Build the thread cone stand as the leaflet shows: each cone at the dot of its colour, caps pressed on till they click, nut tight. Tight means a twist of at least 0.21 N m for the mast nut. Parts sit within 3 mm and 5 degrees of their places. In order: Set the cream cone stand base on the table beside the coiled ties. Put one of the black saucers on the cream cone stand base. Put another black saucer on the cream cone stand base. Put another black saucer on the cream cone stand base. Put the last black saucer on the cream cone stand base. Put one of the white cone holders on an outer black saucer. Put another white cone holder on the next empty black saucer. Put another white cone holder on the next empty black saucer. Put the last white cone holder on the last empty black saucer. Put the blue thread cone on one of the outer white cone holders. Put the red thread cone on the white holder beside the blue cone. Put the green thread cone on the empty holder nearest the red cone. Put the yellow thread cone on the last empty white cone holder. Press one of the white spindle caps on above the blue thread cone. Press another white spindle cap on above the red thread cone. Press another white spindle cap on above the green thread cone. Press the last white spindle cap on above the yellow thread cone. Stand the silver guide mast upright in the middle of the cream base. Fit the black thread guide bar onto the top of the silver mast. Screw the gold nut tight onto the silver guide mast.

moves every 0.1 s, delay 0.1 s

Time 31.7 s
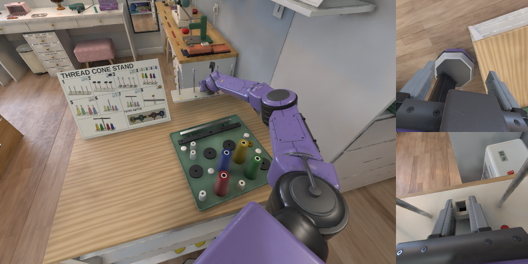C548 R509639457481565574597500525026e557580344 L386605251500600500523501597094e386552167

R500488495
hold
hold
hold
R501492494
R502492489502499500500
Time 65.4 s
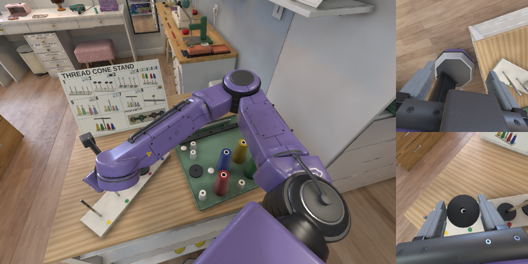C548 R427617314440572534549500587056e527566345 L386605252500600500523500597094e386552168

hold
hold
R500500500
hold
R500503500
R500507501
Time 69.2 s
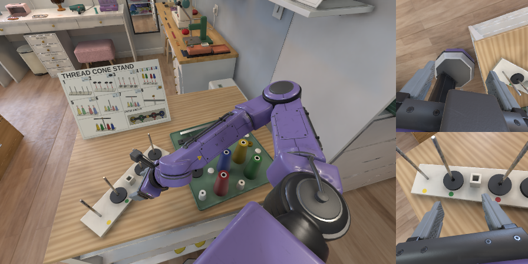C548 R453637314435575513518499598068e560574345 L386605252500600500523500597094e386552168

R532508517499476497500
R532508518500477497500
R533508518500477497503
R533508518501477497500
R533508518501476497500
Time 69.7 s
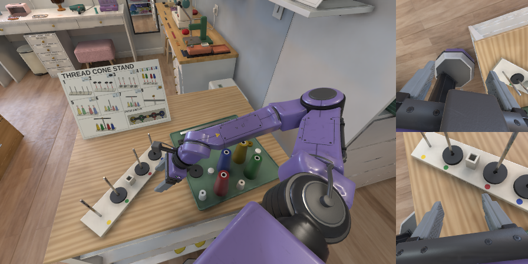C548 R467640321439578490483500599071e581573336 L386605252500600500523500597094e386552168

R534508517501476497500
R534508518501476497500
R534508518501476497500
R535509518501476496503
R535509518501476496500
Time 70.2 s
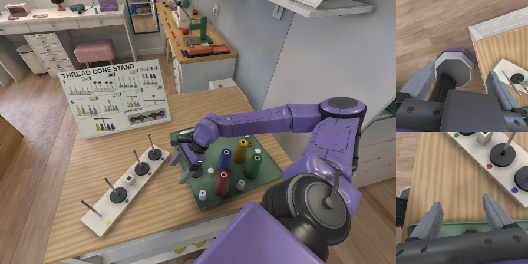C548 R482644329449581471449499586071e589575330 L386605252500600500523500597094e386552168

R534508518501477497500
R528506515501481497500
R521505511501486498500
R513503506501492498500
R507502503501496499500
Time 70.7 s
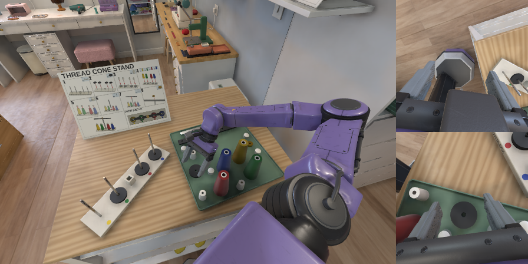C548 R495647336463583459426499567074e590576329 L386605252500600500523500597094e386552168

R503501502500498499500
R501501501
hold
hold
hold
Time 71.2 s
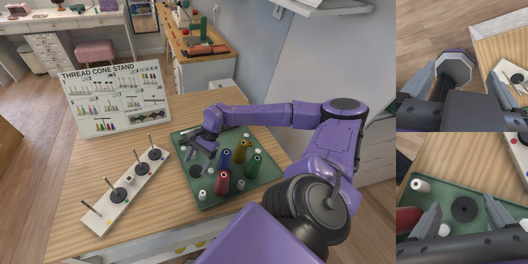C548 R497647337465584458423500564074e590576330 L386605252500600500523500597094e386552168

R500509499
R499518498
R499523499
R500521500
R500514500
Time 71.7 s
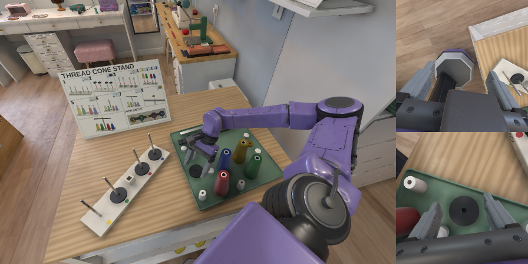C548 R497653337465584458423500564074e588575331 L386605252500600500523500597094e386552168

hold
R500502500
hold
R500500500501500500460
R500500500500500500460
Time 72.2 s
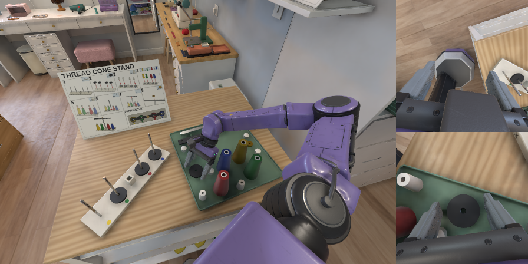C548 R497656337465584458423500564069e587576332 L386605252500600500523500597094e386552168

R500500500500500500460
R500500500500500500490
R500498499500500500490
R497487498500502500490
R493476496500504500500
R481472490500510500500
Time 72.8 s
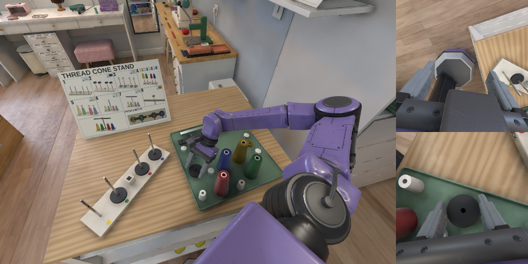C548 R496653336465584458424500565057e587576331 L386605252500600500523500597094e386552168

R469474483500515500500
R460478478500520500500
R457479478500521500500
R457480477500522500500
R457480477500522500500e479493515
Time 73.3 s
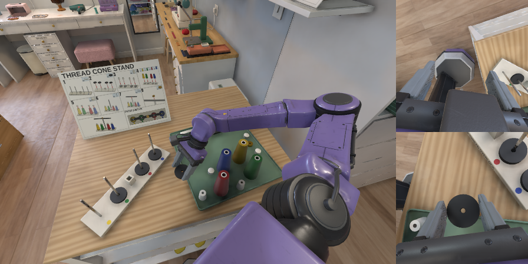C548 R482643329457584469442501582057e586574333 L386605252500600500523500597094e386552168

R457480477500522501500e475493516
R457480478500522501500
R457480478500522501500
R456480478500522501500
R456480478500522501500
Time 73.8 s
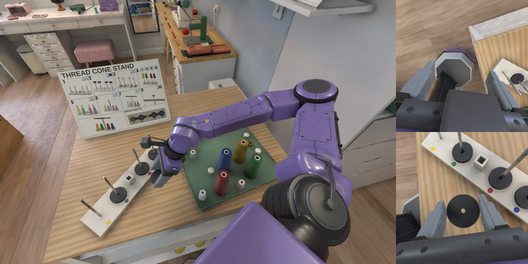C548 R463634319449585485472501596057e573569340 L386605252499600500523500597094e386552168

R456480478501522501500
R456480478501522500500e438485511
R456480478500522500500e436484506
R456480478500522501500e434484500
R456479479500522502500
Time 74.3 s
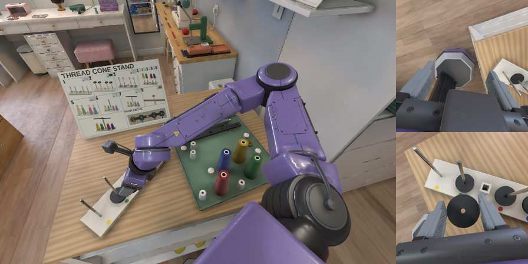C548 R444626310447585503506500600057e548562346 L386605252499600500523500597094e386552168

R456479479500522501500
R456479478500522501500
R456479478500522501500
R458481479501520501500
R468491484501515501500
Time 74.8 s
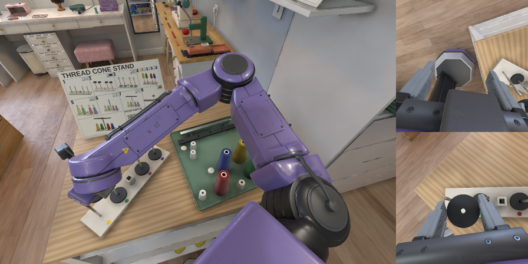C548 R424617300451584521538500592057e519553340 L386605252499600500523500597094e386552168

R480502490500510501500
R491507496500505501500
R497506499
hold
hold
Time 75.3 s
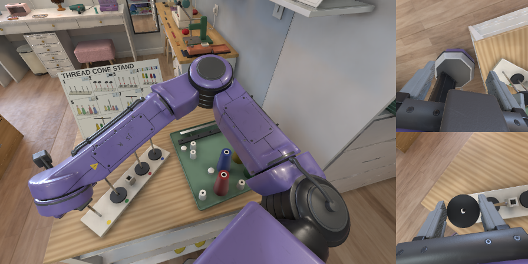C548 R417617297453584527549500587057e506552333 L386605252500600500523500597094e386552168

hold
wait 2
R500503501
R500506501
R500510501
R500514501
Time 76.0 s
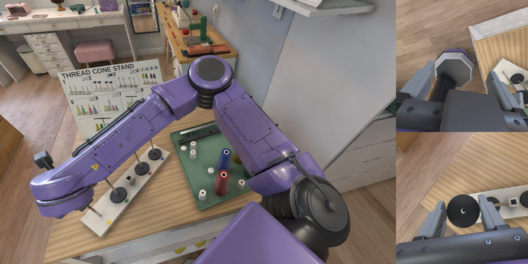C548 R417618297453584527549500587057e506552334 L386605252500600500523500597094e386552168

R500525500
R500535500
R500542500
R501545500
R501546500
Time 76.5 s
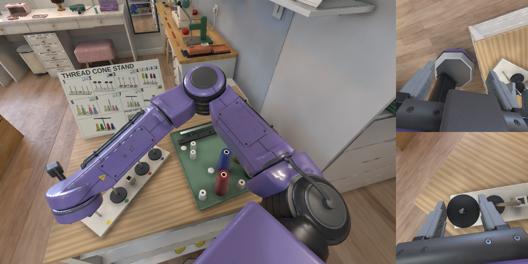C548 R416630297453584527549500587057e504558334 L386605252500600500523500597094e386552168

R501545500
R500541500
R500536500
R500526500
R501516500
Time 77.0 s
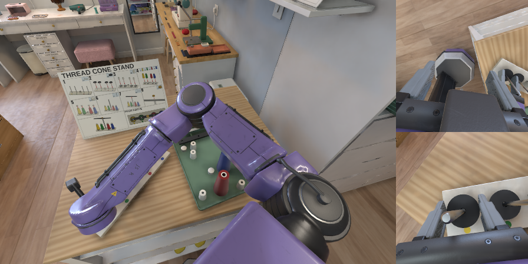C548 R417649297453584527549500587057e500569333 L386605252500600500523500597094e386552168

R501507500
hold
R500501500
hold
hold
R500500500500500500510
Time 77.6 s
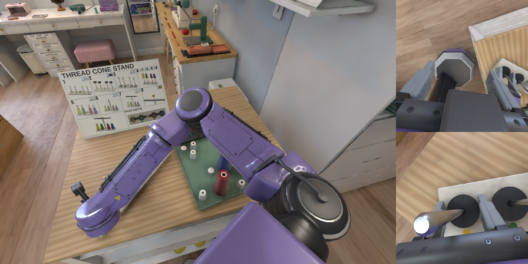C548 R417653297453584527549500587057e500571333 L386605252500600500523500597094e386552168

R500500500500500500509
hold
hold
R502498499
R508488496
R516477493
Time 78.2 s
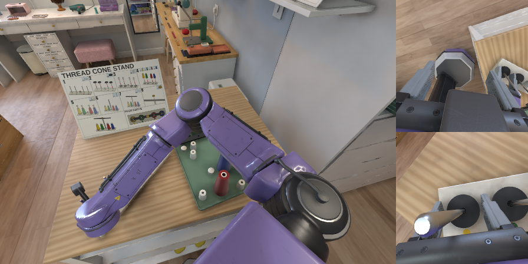C548 R417653297453584527549500587066e500571333 L386605252500600500523500597094e386552168

R529469497500502500500
R541468505500504500496
R548477521500506500500
R550489535500508500497
R550499544500509499500
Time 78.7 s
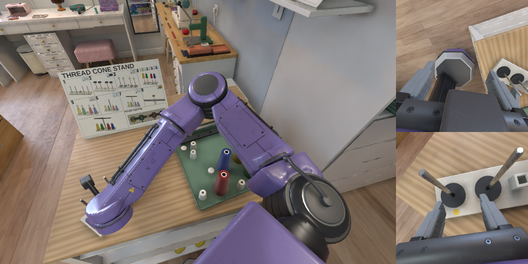C548 R430642298453584529552500585062e509562338 L386605252500600500523500597094e386552168

R550502547500509499500
R550503547500509499500
R550503547500509500495
R551503547500509500500
R551503547500510499497
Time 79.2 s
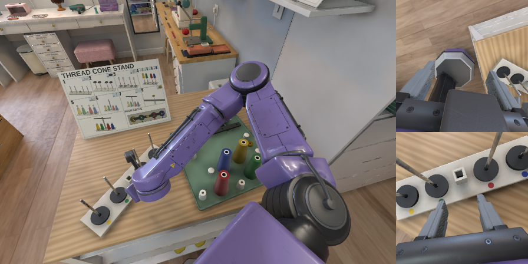C548 R451642318457584534563500578053e536561346 L386605252500600500523500597094e386552168

R550503547500510499500
R550503547500510499500
R550503547500509500500
R551502547500509500495
R551503547501509499500
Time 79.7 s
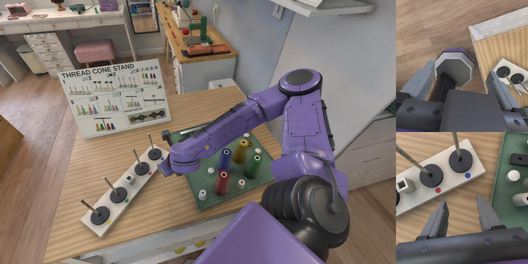C548 R473643339463584539573501568050e568565342 L386605252500600500523500597094e386552168

R549503545501509499500
R540503537500508499500
R529502527500506500500
R517501516
R509501509
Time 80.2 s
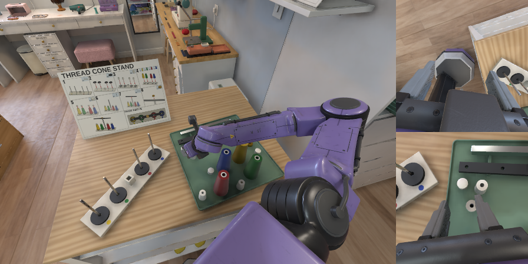C548 R492643356467584543581501559045e591576329 L386605252500600500523500597094e386552168

R504500504
hold
hold
hold
R499510499
R499520498
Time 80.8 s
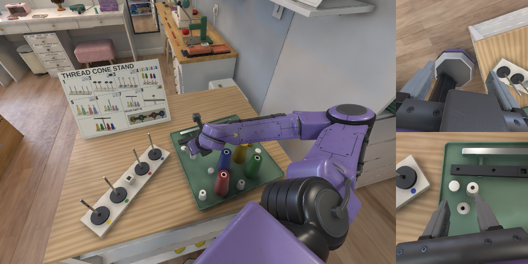C548 R494644358468584544581500558045e593578327 L386605252500600500523500597094e386552168

R499526498
R500524499
R500515500
hold
R500502500
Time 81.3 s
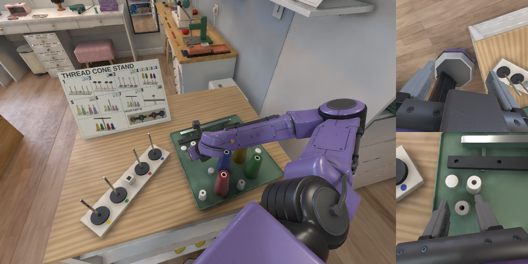C548 R494653358468584544581500558045e590576330 L386605252500600500523500597094e386552168

hold
hold
R500500500500501500460
R500500500500501500460
R500499500500500500460
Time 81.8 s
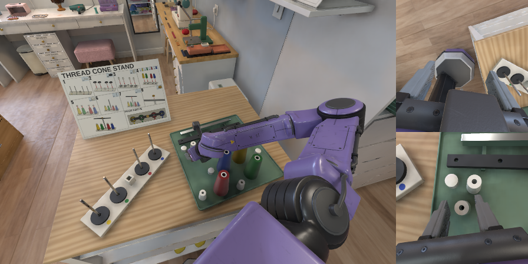C548 R494653358468584544581500558044e589576330 L386605252500600500523500597094e386552168

R500500500500500500490
R500497500500500500490
R500487500500500500490
R499474500
R495459499500498500500
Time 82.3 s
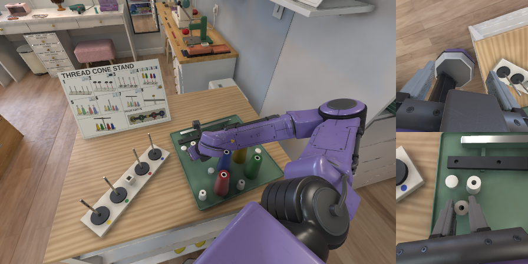C548 R494651358468584544582500558025e590576330 L386605252500600500523500597094e386552168

R489450499500496499500
R478447500500493499500
R467451500500490500500
R456458501500487500500
R449464500500485500500
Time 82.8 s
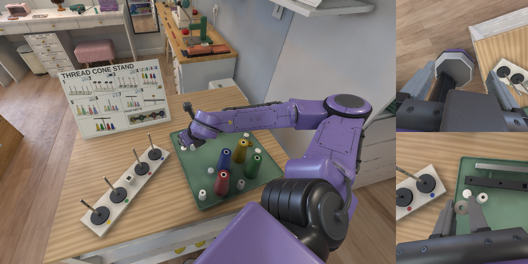C548 R485630358465584541576500565025e589573330 L386605252500600500523500597094e386552168

R446468500500484500500
R445469500500483501500e458470518
R445470500500483501500e458476515
R448472500500484501500
R460485499500487501500
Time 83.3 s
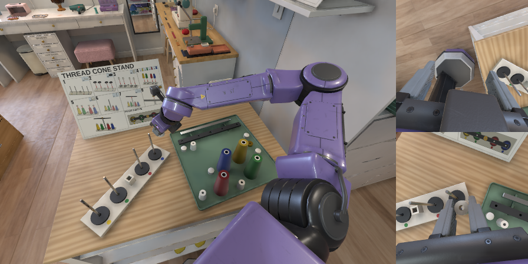C548 R462616358456584532558499581025e571558340 L386605252499600500523500597094e386552168

R474498499500492501500
R488505500500496501500
R496504501
R499502501
hold
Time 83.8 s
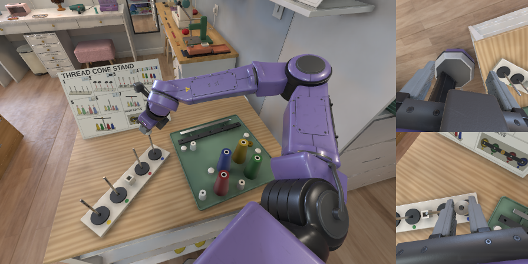C548 R453614358453584527550500587025e562555342 L386605252500600500523500597094e386552168

hold
hold
hold
R501503500
R501507500
R501510500
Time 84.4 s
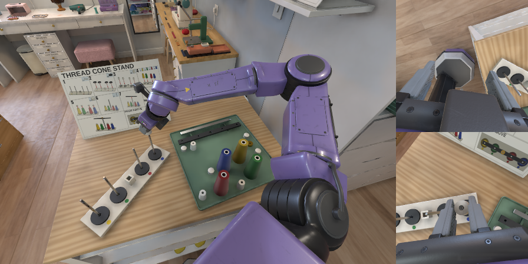C548 R453615358453584527550500587025e562555342 L386605252500600500523500597094e386552168

R500512500
R500521500
R500531500
R500540500
R500544500
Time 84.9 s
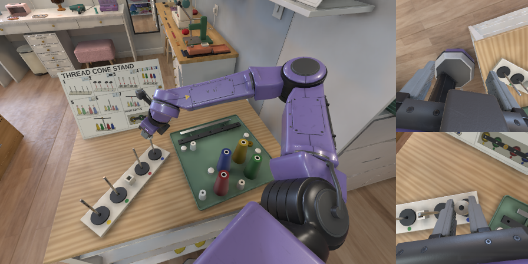C548 R453622358453584527550500587025e561557343 L386605252500600500523500597094e386552168

R500545500
R500544500
R501540500
R501535500
R500526499
